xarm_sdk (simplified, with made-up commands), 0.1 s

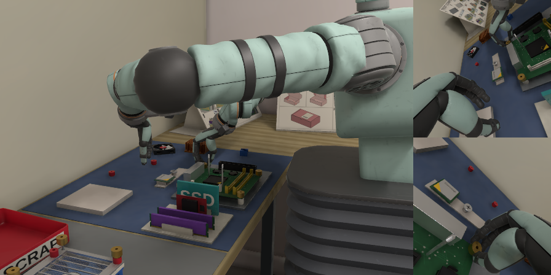R 432 -150 37, 0 0 -100, 97 -26 0, 5, tips 7 30 103, 22 48 105, 5 47 104. L 497 99 130, 0 0 -100, -35 94 0, 28, tips 13 -19 105, 20 -60 106, 6 -59 105. Base. Camera 81 979 449, 28 -92 -27, -96 -29 0
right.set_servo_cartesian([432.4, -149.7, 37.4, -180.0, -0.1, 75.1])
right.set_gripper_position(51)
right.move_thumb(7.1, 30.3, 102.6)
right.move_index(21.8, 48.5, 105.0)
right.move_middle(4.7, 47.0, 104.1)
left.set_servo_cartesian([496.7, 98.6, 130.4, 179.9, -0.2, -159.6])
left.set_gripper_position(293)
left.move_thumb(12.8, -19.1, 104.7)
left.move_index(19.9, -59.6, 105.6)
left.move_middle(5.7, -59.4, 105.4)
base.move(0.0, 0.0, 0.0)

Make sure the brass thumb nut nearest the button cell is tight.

right.set_servo_cartesian([432.6, -147.3, 38.9, -179.8, -0.1, 75.2])
right.set_gripper_position(0)
right.move_thumb(9.2, 32.4, 102.1)
right.move_index(21.1, 47.5, 104.5)
right.move_middle(4.7, 46.5, 103.6)
left.set_servo_cartesian([496.8, 99.1, 130.2, 180.0, -0.2, -159.6])
left.set_gripper_position(295)
left.move_thumb(13.1, -18.4, 105.0)
left.move_index(19.6, -60.0, 105.9)
left.move_middle(5.6, -59.5, 105.3)
base.move(0.1, 0.2, 0.0)
